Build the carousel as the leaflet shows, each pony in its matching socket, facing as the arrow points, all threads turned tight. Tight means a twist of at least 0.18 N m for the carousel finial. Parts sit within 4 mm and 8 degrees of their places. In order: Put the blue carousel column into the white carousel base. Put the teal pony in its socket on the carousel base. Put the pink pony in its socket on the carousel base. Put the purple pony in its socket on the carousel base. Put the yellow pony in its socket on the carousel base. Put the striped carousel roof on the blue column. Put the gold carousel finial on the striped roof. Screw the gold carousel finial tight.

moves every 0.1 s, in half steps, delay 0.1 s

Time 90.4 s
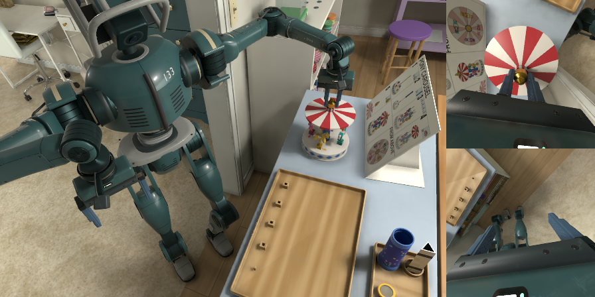C545 R426645343499600499415499447110e353604337 L576684466501600499414501550026e528630525

L498504499501598498500
L498504499502608501500
Re501500498 L498504499502612501500e500502500
L498504499500612500500
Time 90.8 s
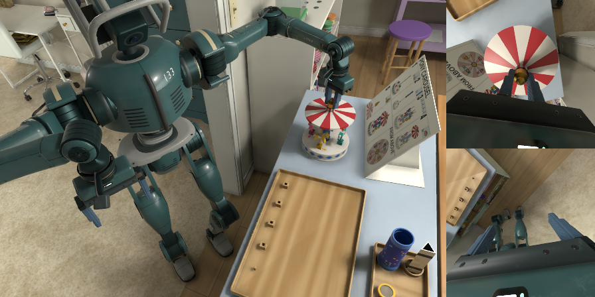C545 R426645343499600499415499447110e353604337 L576684466501600499465501594026e528630525

L498504499500612500500
L498504499500612500500e500498500
L498504499500612500500
L498504499501610498500e498506499
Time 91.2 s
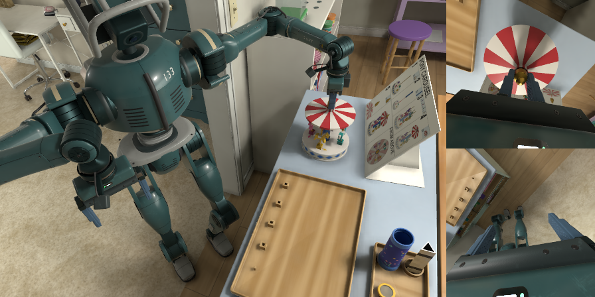C545 R426646343499600499415499447110e353605336 L576684466501600499545501589026e528630525

L498504499501612498500
L498502499500612500500
L498502499502612501500
L498502499503612500500e500504500
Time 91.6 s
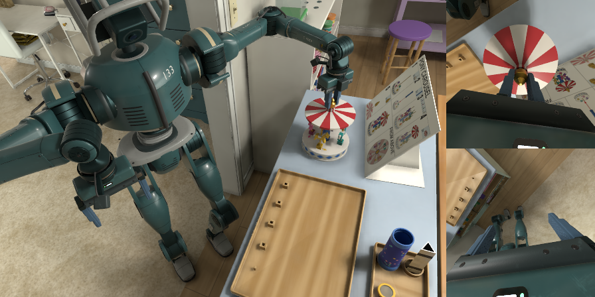C545 R426646343499600499415499447110e353604336 L576684466501600498598499518026e527629525

L498502499501612498500
L498502499500612500500
L498502499500612500500e500498500
L498500499500612500500
